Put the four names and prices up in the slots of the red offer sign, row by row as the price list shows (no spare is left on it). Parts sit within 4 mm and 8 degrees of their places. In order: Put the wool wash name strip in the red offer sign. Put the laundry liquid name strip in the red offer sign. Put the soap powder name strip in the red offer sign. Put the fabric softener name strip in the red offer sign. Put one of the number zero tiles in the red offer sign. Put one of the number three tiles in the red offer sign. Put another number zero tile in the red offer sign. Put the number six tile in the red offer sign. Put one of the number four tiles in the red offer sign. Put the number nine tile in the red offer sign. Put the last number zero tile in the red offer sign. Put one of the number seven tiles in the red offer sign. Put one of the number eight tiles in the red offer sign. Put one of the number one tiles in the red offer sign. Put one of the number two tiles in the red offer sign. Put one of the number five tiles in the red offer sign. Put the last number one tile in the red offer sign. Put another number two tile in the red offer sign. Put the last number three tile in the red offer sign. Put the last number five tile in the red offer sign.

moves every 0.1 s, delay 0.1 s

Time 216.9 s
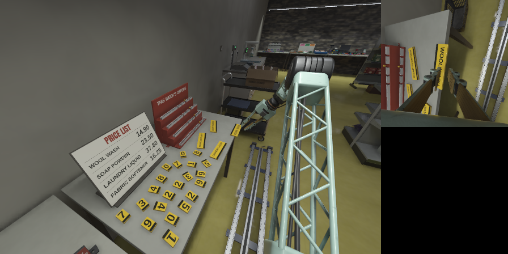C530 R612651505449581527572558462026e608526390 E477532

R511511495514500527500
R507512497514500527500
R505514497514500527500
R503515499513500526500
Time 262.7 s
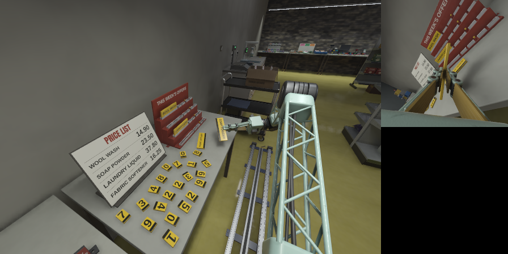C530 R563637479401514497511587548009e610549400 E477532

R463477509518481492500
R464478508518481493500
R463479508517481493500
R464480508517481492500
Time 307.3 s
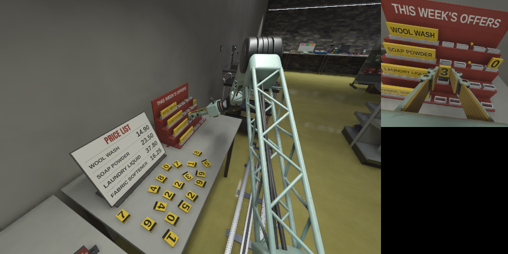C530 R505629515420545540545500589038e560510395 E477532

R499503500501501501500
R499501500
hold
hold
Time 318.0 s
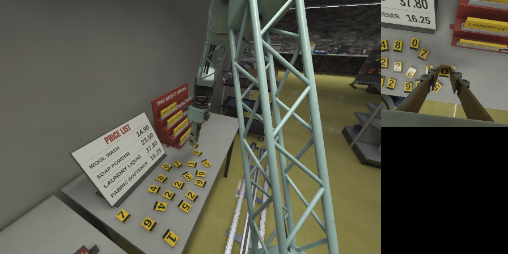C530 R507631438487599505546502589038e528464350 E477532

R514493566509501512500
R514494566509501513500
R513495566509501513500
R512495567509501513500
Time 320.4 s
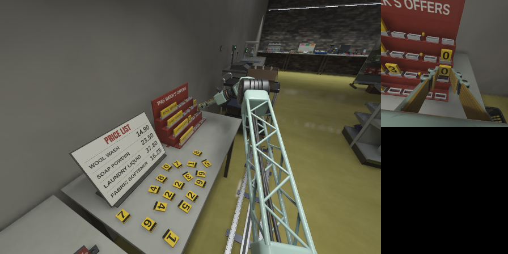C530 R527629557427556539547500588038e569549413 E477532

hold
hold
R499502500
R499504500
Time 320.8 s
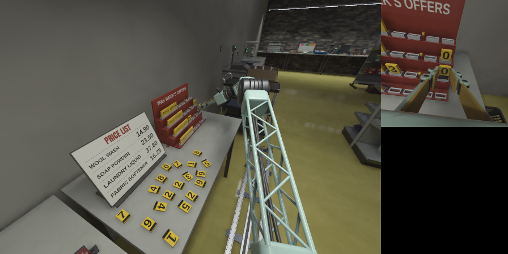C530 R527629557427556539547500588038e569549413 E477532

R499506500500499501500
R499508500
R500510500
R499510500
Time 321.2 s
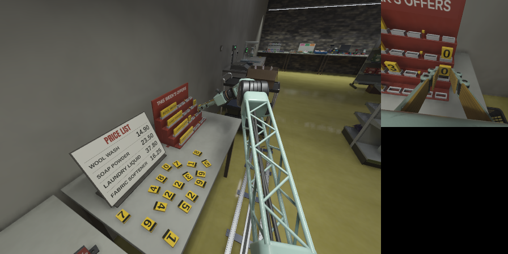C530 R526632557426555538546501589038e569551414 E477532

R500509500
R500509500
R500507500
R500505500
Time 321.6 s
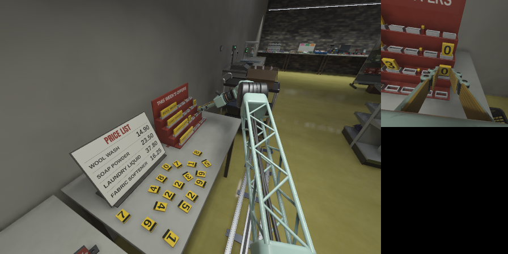C530 R526635558426555538546501589038e570553414 E477532

R500502500
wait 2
R500501500500500500510
R500501500500500500509
hold
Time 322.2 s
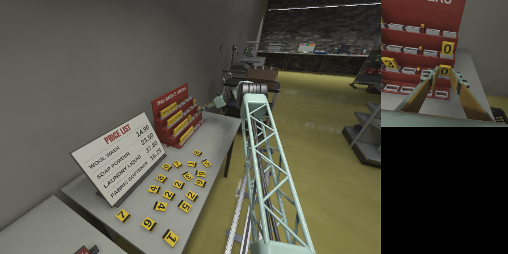C530 R526636558426555538546501589038e570554415 E477532

hold
hold
hold
R501499500
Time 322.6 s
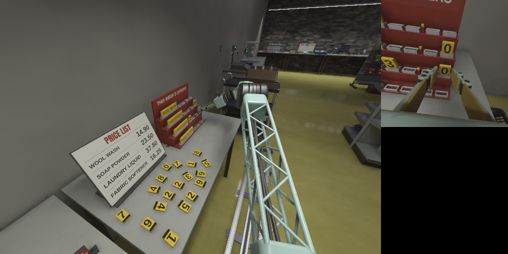C530 R526636558426555538546501589047e570554415 E477532

R502497499
R505494497
R509490494
R511489487499500499500
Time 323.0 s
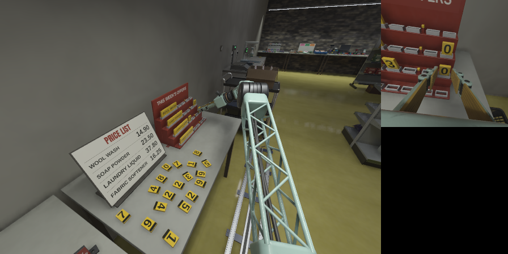C530 R527635557426555538546501589047e570553414 E477532

R511489479497500499500
R507491469496500498500
R504496459494499498500
R499499448494499497500
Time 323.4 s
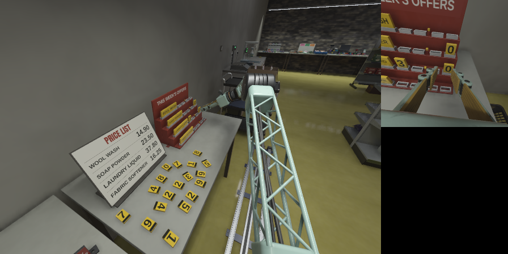C530 R531631549426556538547502588047e572540409 E477532

R497504441493498495500
R494505436493497494500
R493507435494497493500
R492507433494496493500
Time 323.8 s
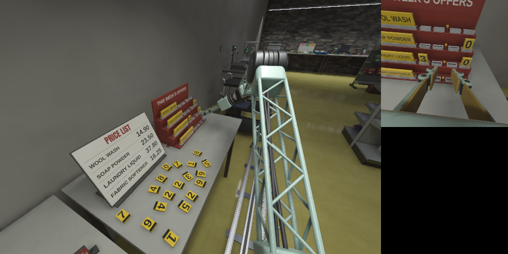C530 R531632526429561535548506588047e571518399 E477532

R492506433494495493500
R493507433495495493500
R493506433495495493500
R493506433495494493500
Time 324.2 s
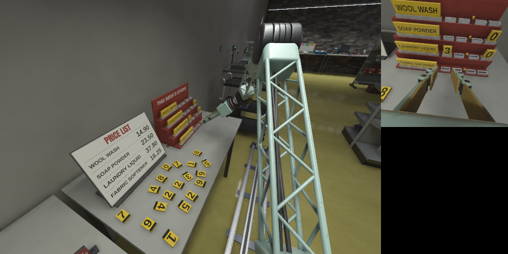C530 R528635499434568531547505588047e567499386 E477532

R493507433495493492500
R493507433496493492500
R493506433496493493500
R493507434496493493500
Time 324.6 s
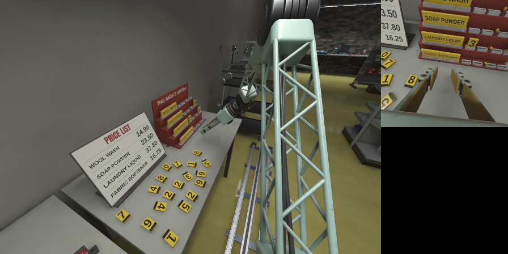C530 R525638471439575526542503591047e563484374 E477532

R492507434496493493500
R492507433496493492500
R493507433497492492500
R493507433497492492500
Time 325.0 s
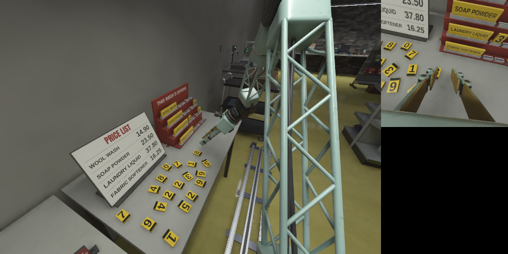C530 R523641443444581521536501593047e559473362 E477532

R493508434496491493500
R493508436496491493500
R493509440497491493500
R493509447497492494500
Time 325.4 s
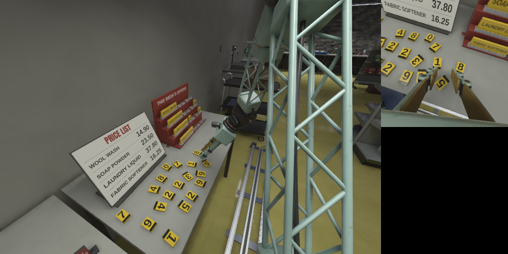C530 R520644416451586515527499596047e555465352 E477532

R495511458497493495500
R497511472497495497500
R497511484497497498500
R499509494
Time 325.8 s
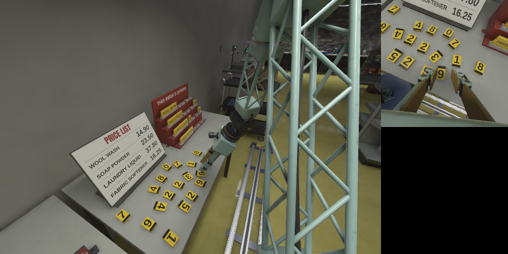C530 R518647398456589510520498598047e551462347 E477532

R499506498
R500503500499499500500
hold
hold
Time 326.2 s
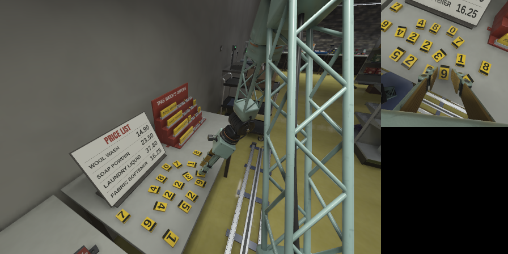C530 R518650396457590508518500598047e551463349 E477532

hold
R501503500
R501506500
R501511500
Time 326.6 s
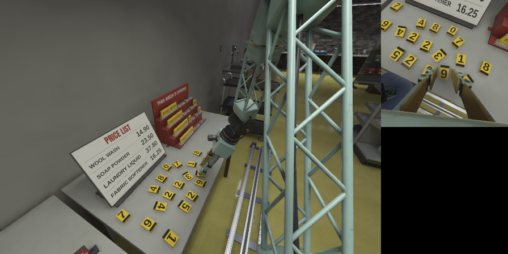C530 R518650396457590508518500598047e551464350 E477532

R501514500
R501515500
R501513499
R501509499
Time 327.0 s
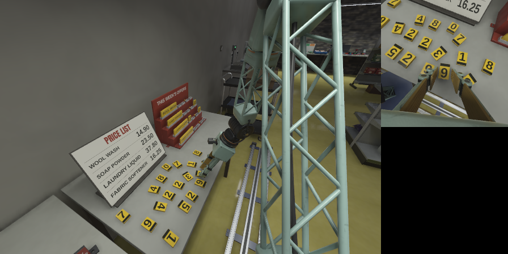C530 R518656396456590508518500598047e552467355 E477532

R500505500
hold
R500501500500500499500
hold
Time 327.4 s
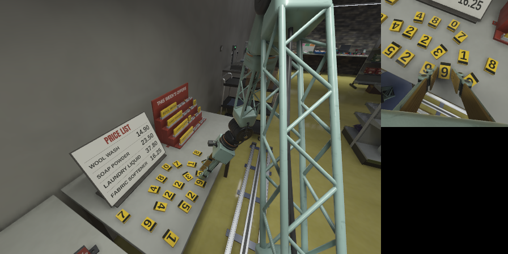C530 R518658396456590508518500598047e552469358 E477532

R500500500500500500490
hold
hold
hold
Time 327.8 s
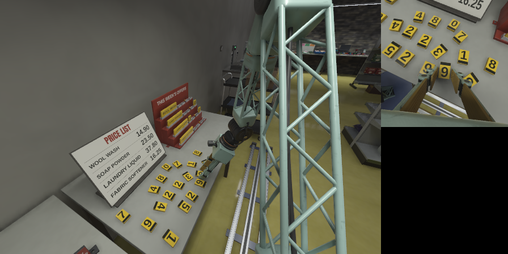C530 R518658396457590508518500598041e552469357 E477532

hold
hold
R500497500
R500494501
R500489504499503500500
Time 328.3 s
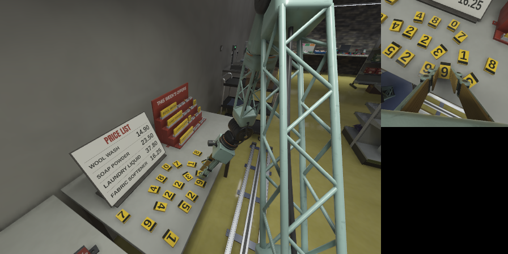C530 R518658396457590508518500598038e552469357 E477532

R500487508498506501500
R501484516495512503500
R501483524493518505500
R501484534490525507500
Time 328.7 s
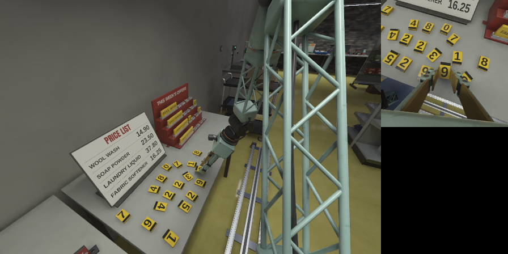C530 R519652401456589509530506595038e552466353 E477532

R501486541488530509500
R501489546486534511500
R501489548485535512500
R501491549484535512500
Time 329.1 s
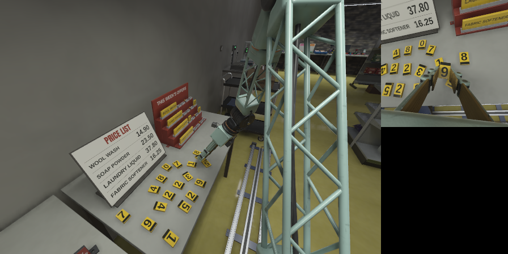C530 R519646418450585513565528571038e554467355 E477532

R502491550484534513500
R501492550484534513500
R501493550484534514500
R501493550483534515500
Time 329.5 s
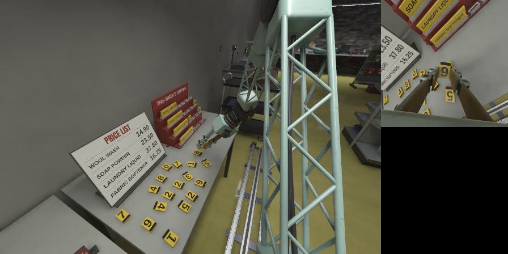C530 R520643438443580517582553523038e558473362 E477532

R502494551483533516500
R502494552483532516500
R501495552482531517500
R501496552481531518500
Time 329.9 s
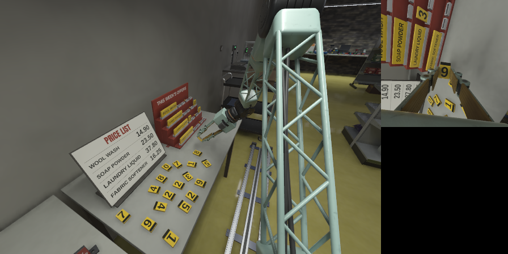C530 R520640459436573523568568471038e562481370 E477532

R501497553481531518500
R501498553480530519500
R501498553480529520500
R502499554480527521500
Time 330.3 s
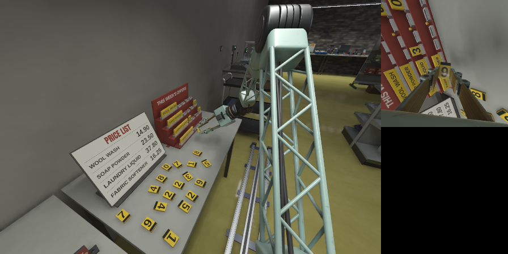C530 R521639481430565529529564429038e565491380 E477532

R501499555479527521500
R502501556478526522500
R501502555478525522500
R501504551480522522500
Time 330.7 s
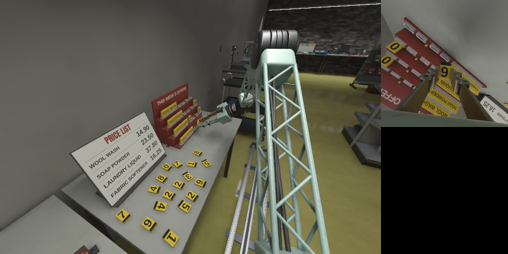C530 R522639503425556535485537408038e569505391 E477532

R500505545483519520500
R501508537487516516500
R500509527491512512500
R500510516495508508500
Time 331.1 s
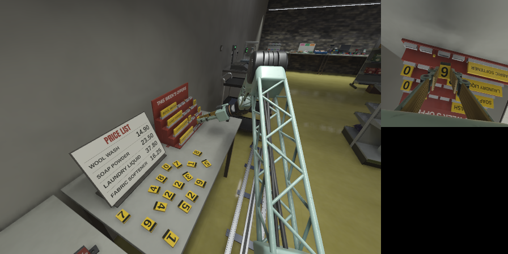C530 R522641520421547539458506409038e571521400 E477532

R500510508
R500507503
R499504501
R500502500
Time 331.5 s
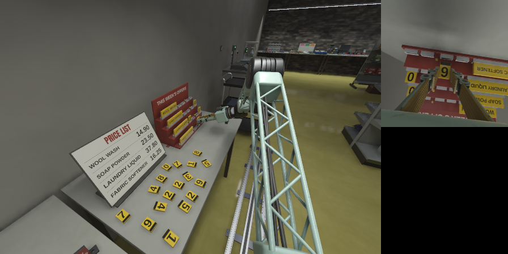C530 R522644523420544542454501411038e572527403 E477532

R500501500500501500500
hold
hold
R500501500
R500503499
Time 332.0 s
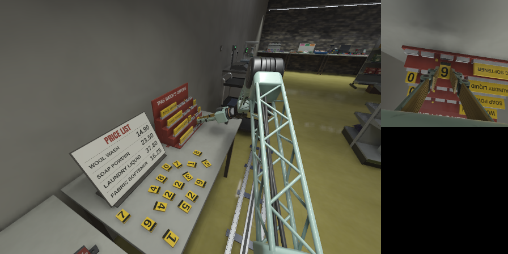C530 R522645523421544542453501412038e572527403 E477532

R499506499
R499508499
R499509500
R500510500
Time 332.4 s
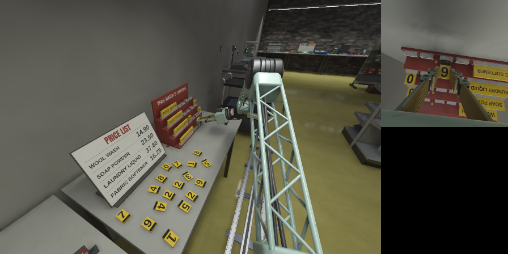C530 R522647523421544542453501412038e572528404 E477532

R500510500
R500510500
R500507500
R500504500
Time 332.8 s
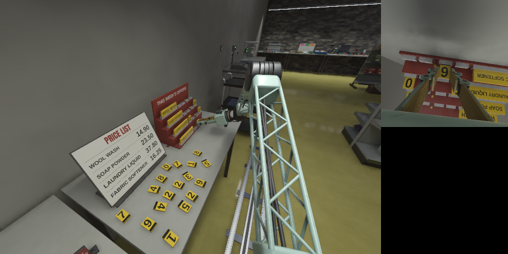C530 R522651523421544542453501412038e572531405 E477532

hold
hold
R500502500500499500510
hold
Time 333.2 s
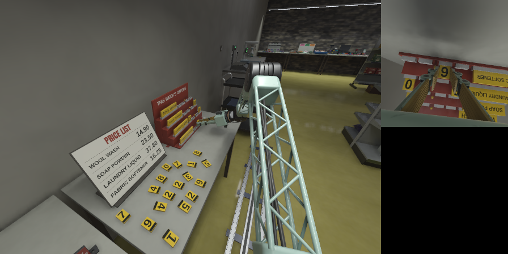C530 R522652523421543542453501412038e572531405 E477532

hold
hold
R501498500
R503497499
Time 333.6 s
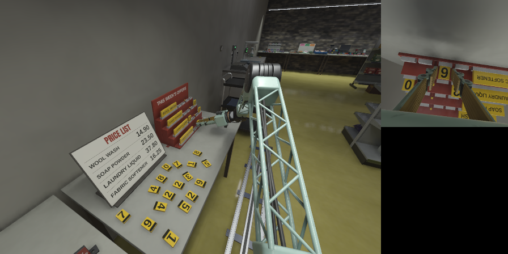C530 R522652523420544542454501411048e572532406 E477532

R506494496
R509491492
R508488485499500498500
R504487476498499495500
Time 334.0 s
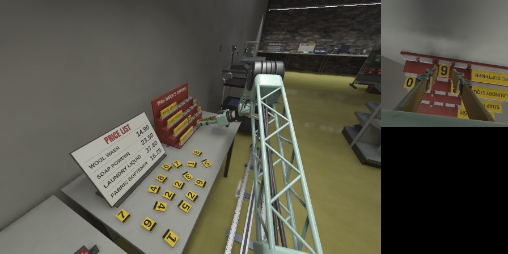C530 R524649521420544542454501411048e574530404 E477532

R495486466497498492500
R486487456495498489500
R477489448494497486500
R470491443493496483500
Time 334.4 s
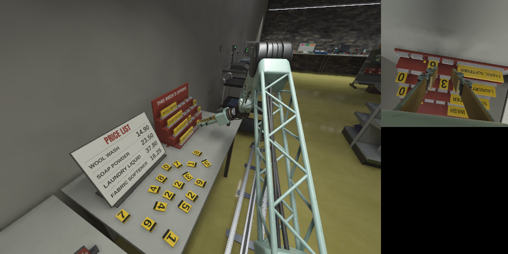C530 R521644506426554540454503411048e570514396 E477532

R467493441493496482500
R466493439492495482500
R466495438492495483500
R466496439492495483500
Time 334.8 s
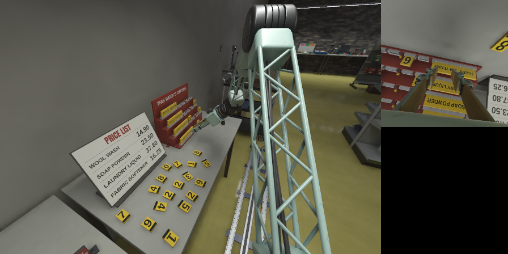C530 R508641481439572533458506409048e555491381 E477532

R465496439492496482500
R465497439491496482500
R465498440491496483500
R467500442492496483500
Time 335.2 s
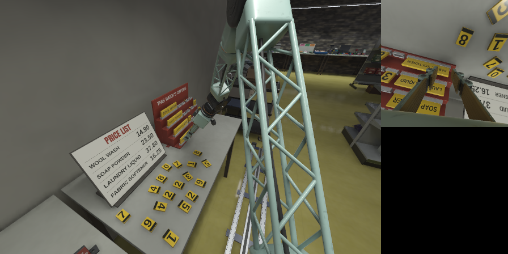C530 R495640456456587524463507407048e538475365 E477532

R467500443493496484500
R468500445493496484500
R469501447492496485500
R469502448492497485500
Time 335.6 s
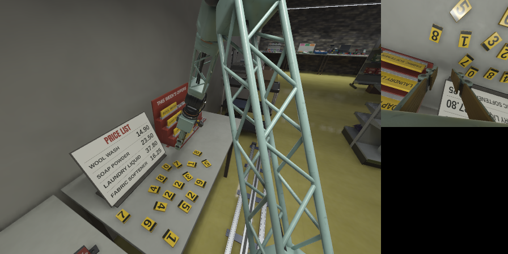C530 R481639433475596515469507405048e522466352 E477532

R470504447493497485500
R469504446493497485500
R468505445493497484500
R467506443493497484500
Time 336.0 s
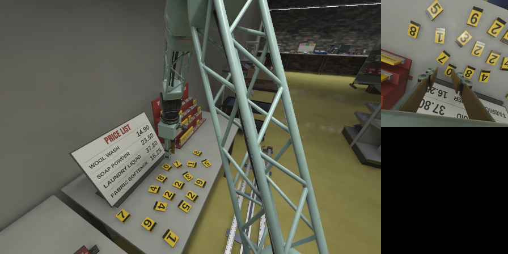C530 R469641411495600507473505404048e506463342 E477532

R467507442493497484500
R468508444493497485500
R468509446493498485500
R473511453493498487500
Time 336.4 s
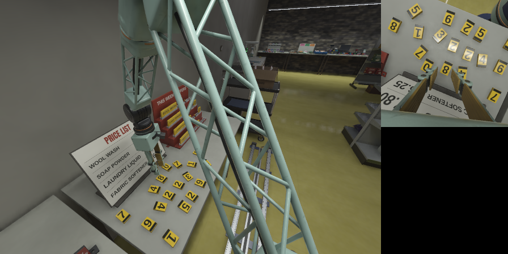C530 R456644388517599500478504403048e488465334 E477532

R478512462494498490500
R486513475496499494500
R491511485497500497500
R496509494
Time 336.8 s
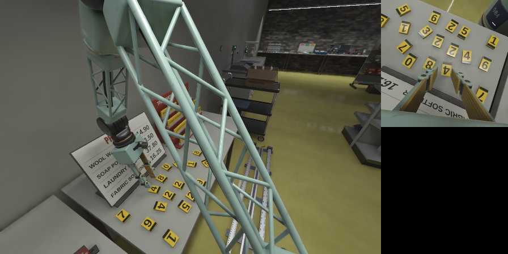C530 R448648374530595496480502402048e472470330 E477532

R498506499
R499503500
hold
hold
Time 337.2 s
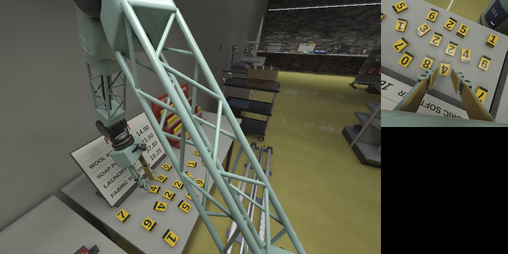C530 R447650373531595494480500402048e469473332 E477532

hold
R501503500
R501506500500501500500
R501511500
R500514500500501500500
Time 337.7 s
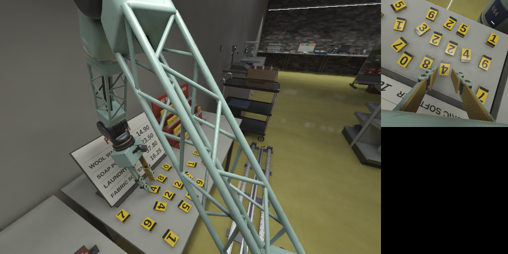C530 R447652373530595494479500402048e469473332 E477532

R500515500500501500500
R500513500
R500508499
R500505499
